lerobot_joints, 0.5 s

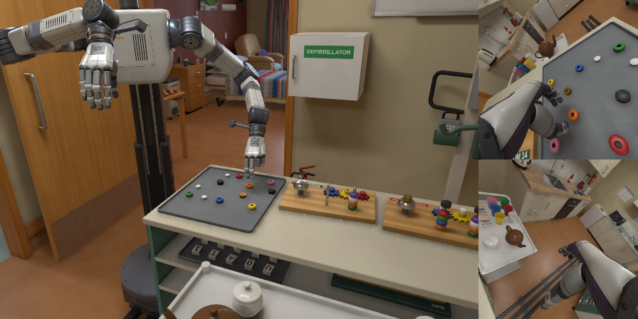R joints 88 13 -76 86 -128 90 -112, 624 20 447, 0 0 -100, 100 0 0, 96, tips 15 -12 123, 21 106 124, 4 106 125, -13 107 122, -28 104 102. L joints -40 43 16 108 60 -38 -24, 323 425 73, 0 0 -100, -96 28 0, 40, tips 14 -19 124, 24 -75 126, 6 -75 125, -10 -40 66, -22 -39 60. Torso joints 913. Base. Camera 1531 250 640, -92 10 -39, 11 99 -2
{"right_j1.pos": 88.2, "right_j2.pos": 13.3, "right_j3.pos": -75.9, "right_j4.pos": 86.0, "right_j5.pos": -127.7, "right_j6.pos": 90.4, "right_j7.pos": -112.3, "right_grip.pos": 100, "right_thumb_x.pos": 14.9, "right_thumb_y.pos": -12.0, "right_thumb_z.pos": 123.1, "right_index_x.pos": 21.1, "right_index_y.pos": 105.6, "right_index_z.pos": 124.2, "right_middle_x.pos": 3.9, "right_middle_y.pos": 106.3, "right_middle_z.pos": 125.3, "right_ring_x.pos": -12.5, "right_ring_y.pos": 106.7, "right_ring_z.pos": 121.6, "right_little_x.pos": -28.1, "right_little_y.pos": 104.4, "right_little_z.pos": 102.2, "left_j1.pos": -40.5, "left_j2.pos": 43.1, "left_j3.pos": 15.6, "left_j4.pos": 107.7, "left_j5.pos": 59.5, "left_j6.pos": -37.9, "left_j7.pos": -24.0, "left_grip.pos": 42, "left_thumb_x.pos": 14.4, "left_thumb_y.pos": -19.2, "left_thumb_z.pos": 124.2, "left_index_x.pos": 23.8, "left_index_y.pos": -74.8, "left_index_z.pos": 125.6, "left_middle_x.pos": 6.4, "left_middle_y.pos": -74.6, "left_middle_z.pos": 125.2, "left_ring_x.pos": -10.3, "left_ring_y.pos": -40.4, "left_ring_z.pos": 66.0, "left_little_x.pos": -21.6, "left_little_y.pos": -38.9, "left_little_z.pos": 59.5, "t1.pos": 913.1, "forward.pos": 0.0, "left.pos": 0.0, "turn_left.pos": 0.0}

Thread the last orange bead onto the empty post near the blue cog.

{"right_j1.pos": 88.2, "right_j2.pos": 13.3, "right_j3.pos": -75.9, "right_j4.pos": 85.9, "right_j5.pos": -127.7, "right_j6.pos": 90.4, "right_j7.pos": -112.4, "right_grip.pos": 100, "right_thumb_x.pos": 14.9, "right_thumb_y.pos": -12.0, "right_thumb_z.pos": 123.1, "right_index_x.pos": 21.1, "right_index_y.pos": 105.6, "right_index_z.pos": 124.3, "right_middle_x.pos": 3.9, "right_middle_y.pos": 106.3, "right_middle_z.pos": 125.3, "right_ring_x.pos": -12.6, "right_ring_y.pos": 106.7, "right_ring_z.pos": 121.6, "right_little_x.pos": -28.1, "right_little_y.pos": 104.4, "right_little_z.pos": 102.2, "left_j1.pos": -38.6, "left_j2.pos": 41.4, "left_j3.pos": 12.2, "left_j4.pos": 103.9, "left_j5.pos": 60.9, "left_j6.pos": -35.3, "left_j7.pos": -28.3, "left_grip.pos": 42, "left_thumb_x.pos": 14.7, "left_thumb_y.pos": -18.8, "left_thumb_z.pos": 124.3, "left_index_x.pos": 23.8, "left_index_y.pos": -75.3, "left_index_z.pos": 125.3, "left_middle_x.pos": 6.4, "left_middle_y.pos": -74.6, "left_middle_z.pos": 125.2, "left_ring_x.pos": -10.4, "left_ring_y.pos": -40.5, "left_ring_z.pos": 65.5, "left_little_x.pos": -21.4, "left_little_y.pos": -39.0, "left_little_z.pos": 59.3, "t1.pos": 912.7, "forward.pos": 0.0, "left.pos": 0.0, "turn_left.pos": 0.0}
